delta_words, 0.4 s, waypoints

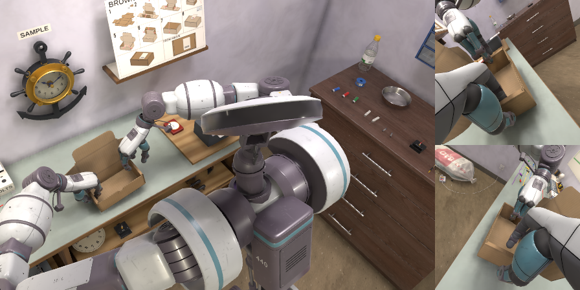R -179 1262 1018, 9 100 1, -79 8 -60, 26, tips 21 26 153, 22 90 155, 9 54 93. L -326 1331 899, 13 98 14, -74 19 -64, 0, tips 23 -43 152, 25 -67 153, 9 -56 78. Base. Camera 1367, 8 74 67, 99 -11 0

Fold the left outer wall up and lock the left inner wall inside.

R right 49 up 3 away 31 tipnear 12 cw 19 tipleft 1 open 1t500500500i500499501m500500500 L right 4 down 11 near 4 tipnear 1 cw 1 tipright 1t502482494i503516493m500500501 B500500500
